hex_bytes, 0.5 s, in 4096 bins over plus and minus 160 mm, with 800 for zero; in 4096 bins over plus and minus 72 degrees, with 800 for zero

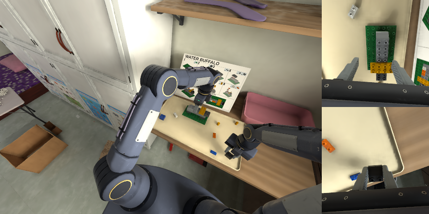R 355 635 210, 0 100 0, 68 0 -74, 31. L 226 576 472, 0 100 0, 59 0 81, 73. Base. Camera 1520, 0 78 63, 100 0 0

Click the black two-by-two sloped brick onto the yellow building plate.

ACB25D677800801C4BCEDDC43F37A08027FCA84B7D800800800
